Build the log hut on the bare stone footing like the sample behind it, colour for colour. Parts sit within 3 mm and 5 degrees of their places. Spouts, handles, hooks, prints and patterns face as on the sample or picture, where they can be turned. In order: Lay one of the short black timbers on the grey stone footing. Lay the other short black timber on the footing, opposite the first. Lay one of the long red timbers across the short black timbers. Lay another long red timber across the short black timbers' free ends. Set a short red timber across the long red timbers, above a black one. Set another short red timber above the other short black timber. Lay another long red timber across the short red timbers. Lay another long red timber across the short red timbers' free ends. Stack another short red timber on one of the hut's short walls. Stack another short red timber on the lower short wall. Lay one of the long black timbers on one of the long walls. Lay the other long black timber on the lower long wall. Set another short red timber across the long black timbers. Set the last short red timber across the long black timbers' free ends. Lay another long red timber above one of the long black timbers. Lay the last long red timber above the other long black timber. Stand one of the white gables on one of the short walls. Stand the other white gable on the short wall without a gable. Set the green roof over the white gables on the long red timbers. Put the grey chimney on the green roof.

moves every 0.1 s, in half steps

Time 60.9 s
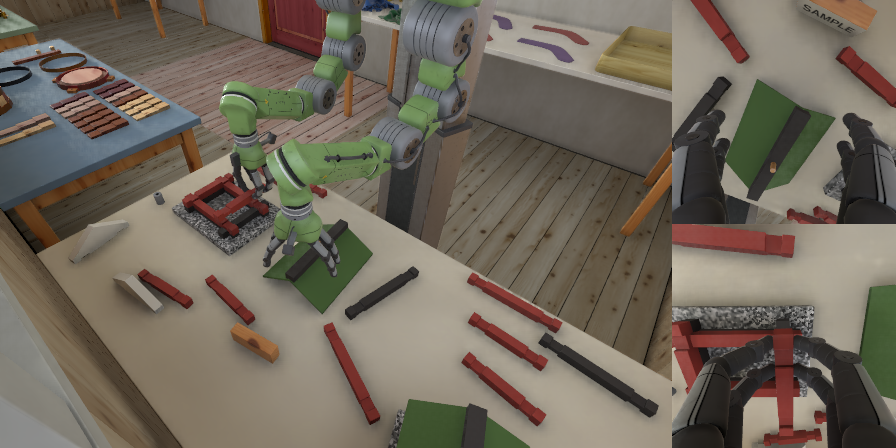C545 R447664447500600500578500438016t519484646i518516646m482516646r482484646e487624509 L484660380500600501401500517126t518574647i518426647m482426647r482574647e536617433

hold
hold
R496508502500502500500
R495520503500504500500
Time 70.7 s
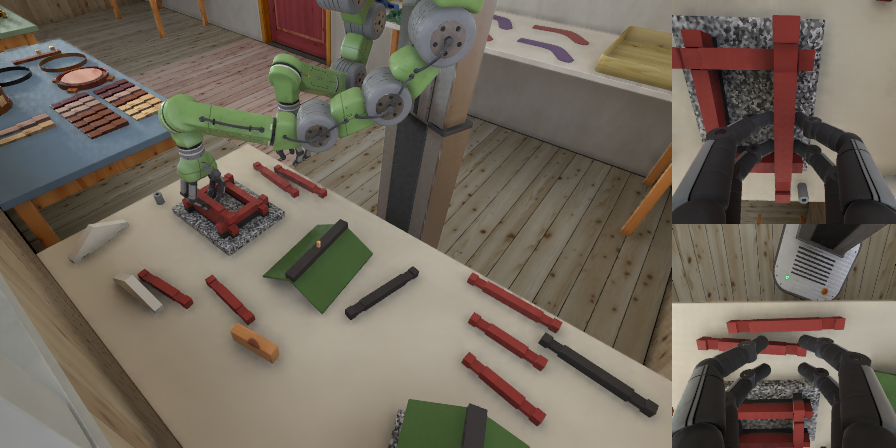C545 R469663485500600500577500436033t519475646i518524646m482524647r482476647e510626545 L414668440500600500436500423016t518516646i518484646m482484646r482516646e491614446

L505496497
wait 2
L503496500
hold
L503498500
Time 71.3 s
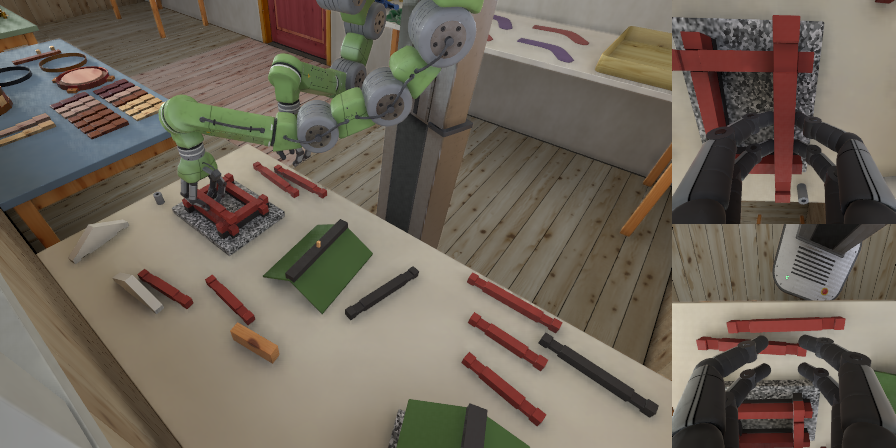C545 R469663485500600500577500436033t519475646i518524646m482524647r482476647e510626545 L415668439500600500436500423016t518516646i518484646m482484646r482516646e491614446

L500502500
L499506502498500499500
L500508500
L502510501
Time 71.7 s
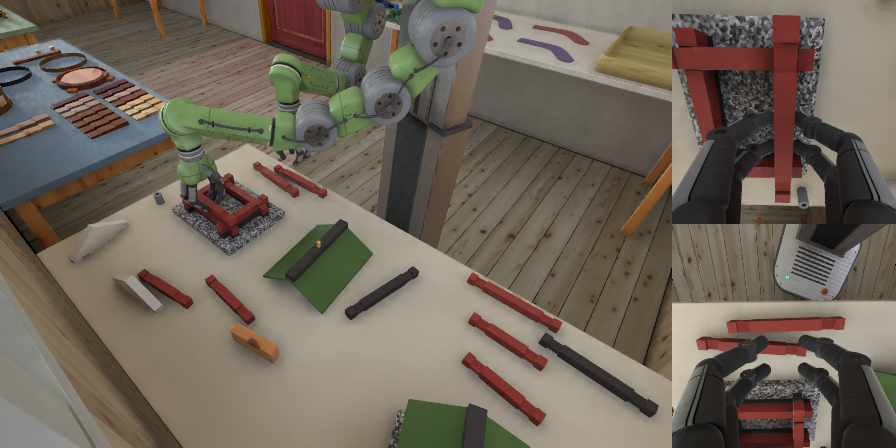C545 R469663485500600500577500436033t519475646i518524646m482524647r482476647e510626545 L414670439501600499436500423016t518516646i518484646m482484646r482516646e490614446

L503508500
L503506500
L503506500
L503506500
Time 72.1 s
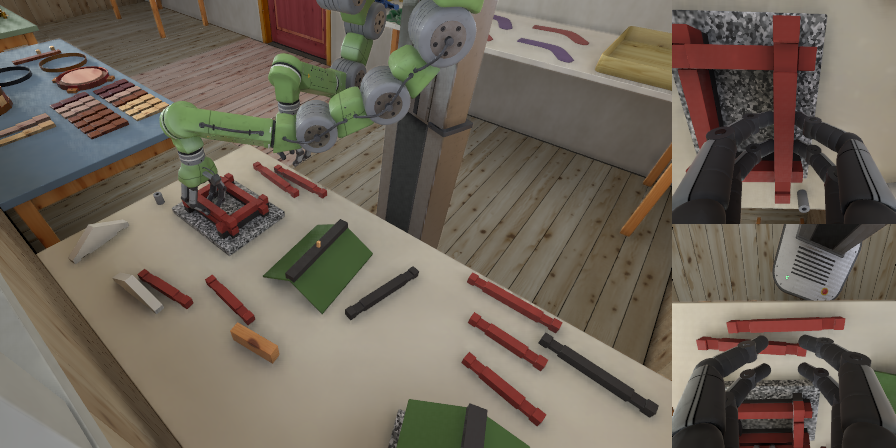C545 R469663485500600500577500436033t519475646i518524646m482524647r482476647e510626545 L414672439501600499436500423016t518516646i518484646m482484646r482516646e490614446

L503506500
hold
hold
L503498500
hold
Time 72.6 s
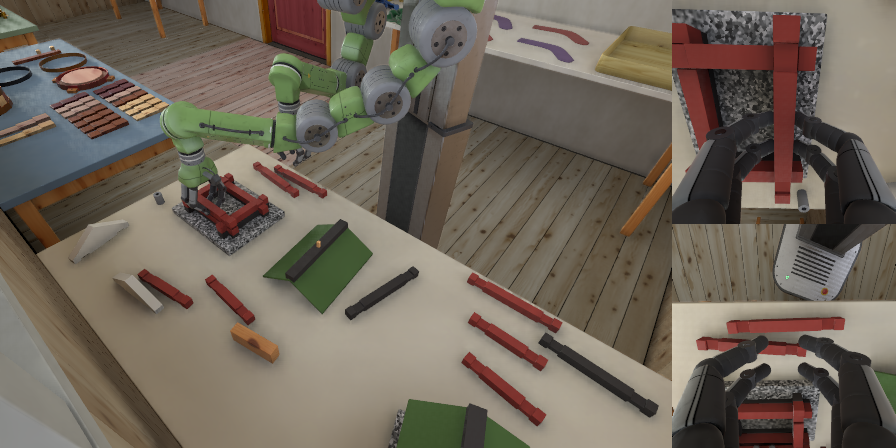C545 R469663485500600500577500436033t519475646i518524646m482524647r482476647e510626545 L414672439501600499436500423016t518516646i518484646m482484646r482516646e490614446

L503498500
hold
hold
hold
L504498501500502500500
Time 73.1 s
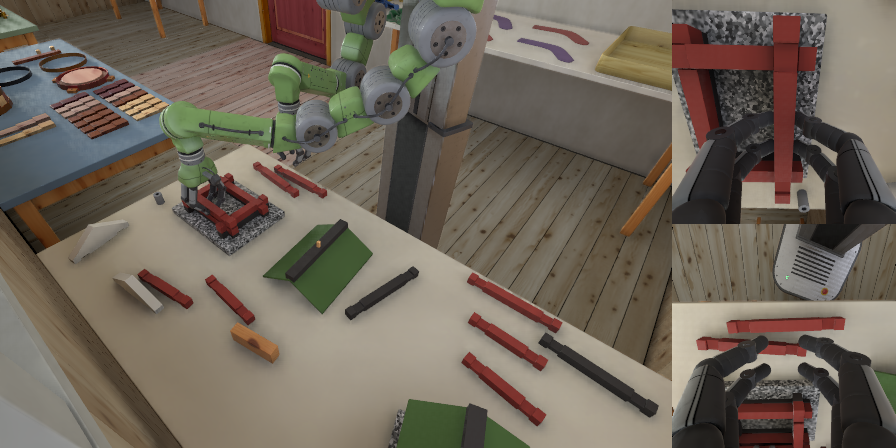C545 R469663485500600500577500436033t519475646i518524646m482524647r482476647e510626545 L414672439501600499436500423016t518516646i518484646m482484646r482516646e490614446

hold
L504496501
hold
L503498500
L503502500
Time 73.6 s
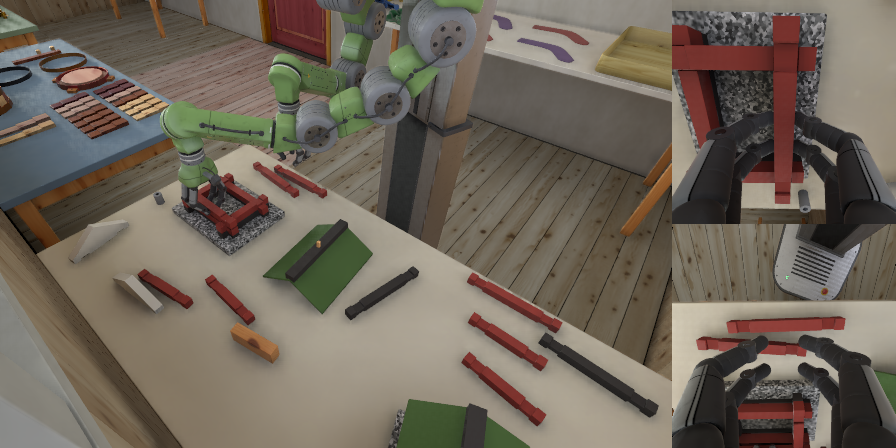C545 R469663485500600500577500436033t519475646i518524646m482524647r482476647e510626545 L414672439501600500436500424016t518516646i518484646m482484646r482516646e490614446

L503504500
L503504500
hold
Lm500517493r500483494
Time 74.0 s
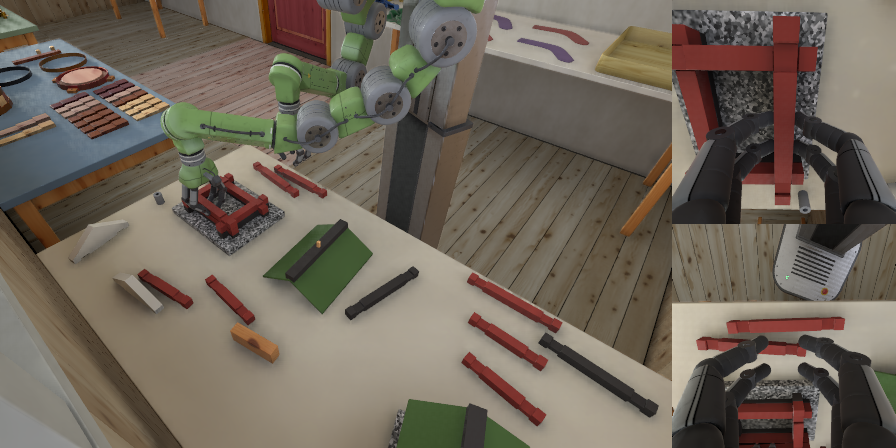C545 R469663485500600500577500436033t519475646i518524646m482524647r482476647e510626545 L414673439500600500436500423016t518516646i518484646m482484646r482516646e490615446

hold
hold
L504492501
L504484501
